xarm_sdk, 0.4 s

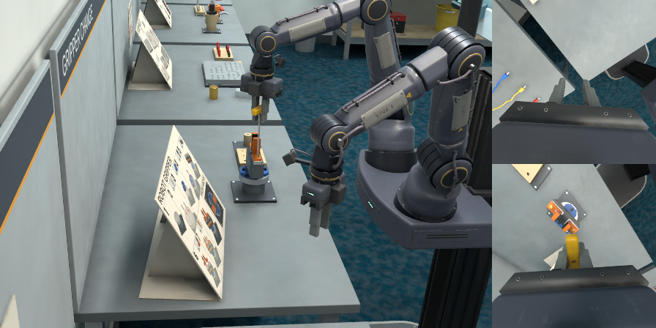R 484 -104 270, 0 0 -100, -79 61 0, 17. L 410 382 204, 0 -1 -100, -68 -74 1, 32. Base. Camera 734 1535 921, -12 -89 -43, -99 11 5
right.set_servo_cartesian([484.4, -104.0, 270.1, 179.8, -0.1, -127.9])
right.set_gripper_position(130)
left.set_servo_cartesian([409.8, 382.0, 204.3, 179.6, -0.2, -42.6])
left.set_gripper_position(251)
base.move(0.0, 0.0, 0.0)

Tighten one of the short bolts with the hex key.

right.set_servo_cartesian([483.4, -103.7, 272.0, 179.9, 0.1, -79.6])
right.set_gripper_position(0)
left.set_servo_cartesian([409.7, 381.9, 204.4, 179.6, -0.2, -42.6])
base.move(0.0, 0.1, 0.0)
